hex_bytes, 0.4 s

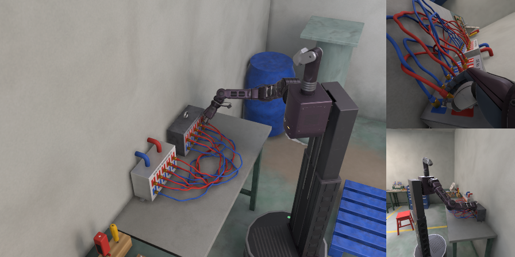R 49 1405 1831, -33 93 15, -47 -2 -88, 12, tips 11 26 105, 20 49 105, 6 51 105, -9 36 47, -18 35 43. Base. Camera 1508, -2 62 78, 100 3 0

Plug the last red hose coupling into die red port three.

7A17FA7E57F97D77EDFF8800800800800800800800800800800800800800800800800800800
